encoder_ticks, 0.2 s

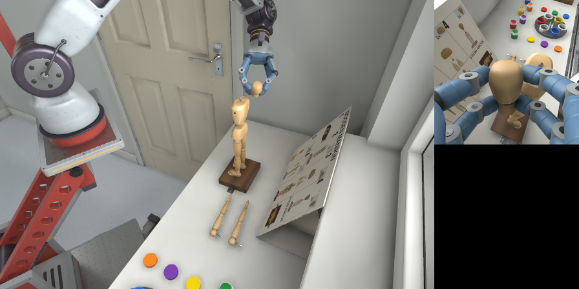R joints 3 50 88 -41 84 -130, 684 -187 352, -51 -63 -59, -82 57 10, 27, tips 19 -22 146, 18 21 146, -18 14 146, -18 -16 146. Torso joints 565. Base. Camera 255 -751 774, 33 66 -67, 86 -50 -7
2079,2613,3045,1584,3001,564,27,19,-22,146,18,21,146,-18,14,146,-18,-16,146,565,0,0,2048

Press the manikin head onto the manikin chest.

2045,2607,3114,1484,3085,648,12,19,-9,141,18,2,138,-18,-5,138,-18,3,138,565,0,0,2048
